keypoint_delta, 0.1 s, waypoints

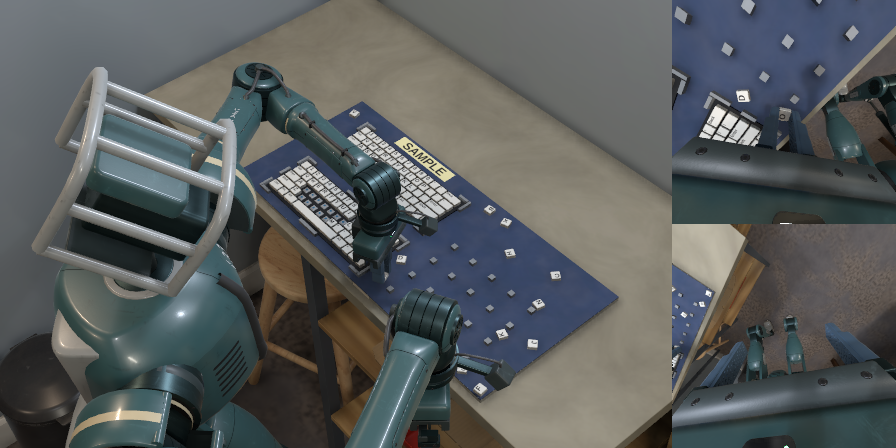R 36 1107 699, 0 100 0, -5 0 -100, 110. L -18 1353 1165, 0 100 0, -47 0 -88, 15. Base. Camera 1395, -5 72 69, 100 7 0

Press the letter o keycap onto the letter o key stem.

R500500500 L489490534500500506501500495 B500500500
